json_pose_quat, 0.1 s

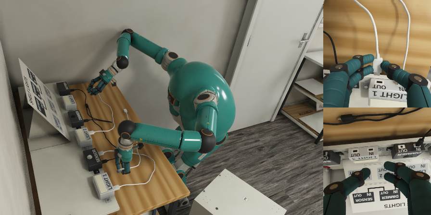R 595 -149 152, 77 15 -62, -14 99 5, 24, tips 0 -21 146, 12 20 147, -12 20 147. L 543 396 91, 2 -7 -100, -14 99 -7, 11, tips 0 15 144, 12 -13 146, -12 -13 146. Base. Camera 764 1151 985, -35 -74 -57, -93 34 13
{"right": {"position": [0.595, -0.149, 0.152], "rotation": [0.434, -0.053, 0.897, 0.056], "gripper": 0.024, "thumb": [0.000, -0.021, 0.146], "index": [0.012, 0.020, 0.147], "middle": [-0.012, 0.020, 0.147]}, "left": {"position": [0.543, 0.396, 0.091], "rotation": [0.006, -0.068, 0.997, -0.035], "gripper": 0.011, "thumb": [0.000, 0.015, 0.144], "index": [0.012, -0.013, 0.146], "middle": [-0.012, -0.013, 0.146]}, "base": [0.000, 0.000, 0.000]}

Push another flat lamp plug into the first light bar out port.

{"right": {"position": [0.595, -0.150, 0.152], "index": [0.012, 0.021, 0.147], "middle": [-0.012, 0.019, 0.147]}, "left": {"position": [0.566, 0.406, 0.077], "rotation": [0.010, -0.067, 0.997, -0.032], "gripper": 0.000, "thumb": [0.000, -0.026, 0.115], "index": [0.012, 0.023, 0.124], "middle": [-0.012, 0.022, 0.125]}}
